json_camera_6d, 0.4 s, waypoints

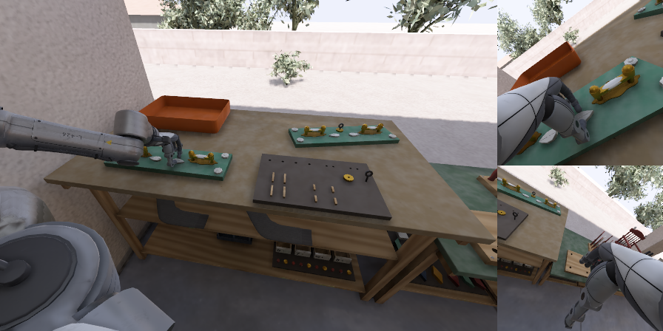R 613 124 206, 0 78 62, 49 -54 68, 104, tips 9 -10 133, 25 112 135, 7 113 135, -11 113 131. L -270 -20 745, 7 76 65, -16 65 -74, 8, tips 17 -34 122, 18 -67 124, 7 -49 68, -11 -47 60. Base. Head 29 39. Camera 481, 0 -78 -63
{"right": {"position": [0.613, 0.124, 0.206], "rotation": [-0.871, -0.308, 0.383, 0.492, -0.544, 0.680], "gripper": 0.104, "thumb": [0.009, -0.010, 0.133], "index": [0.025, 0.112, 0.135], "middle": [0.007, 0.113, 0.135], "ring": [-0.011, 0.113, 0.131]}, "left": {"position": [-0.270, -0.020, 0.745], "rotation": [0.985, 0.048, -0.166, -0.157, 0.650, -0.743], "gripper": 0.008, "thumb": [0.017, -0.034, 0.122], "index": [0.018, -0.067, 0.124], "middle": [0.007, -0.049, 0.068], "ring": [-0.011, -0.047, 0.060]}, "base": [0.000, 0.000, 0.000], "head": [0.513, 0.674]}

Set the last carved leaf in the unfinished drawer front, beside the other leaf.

{"right": {"position": [0.613, 0.124, 0.207], "rotation": [-0.871, -0.309, 0.383, 0.492, -0.544, 0.680], "gripper": 0.104, "thumb": [0.009, -0.010, 0.133], "index": [0.025, 0.112, 0.135], "middle": [0.007, 0.113, 0.135], "ring": [-0.011, 0.113, 0.131]}, "left": {"position": [-0.270, -0.020, 0.744], "rotation": [0.985, 0.049, -0.166, -0.157, 0.650, -0.743], "gripper": 0.010, "thumb": [0.017, -0.033, 0.122], "index": [0.018, -0.068, 0.124], "middle": [0.007, -0.049, 0.068], "ring": [-0.011, -0.047, 0.060]}, "base": [0.000, 0.000, 0.000], "head": [0.511, 0.675]}
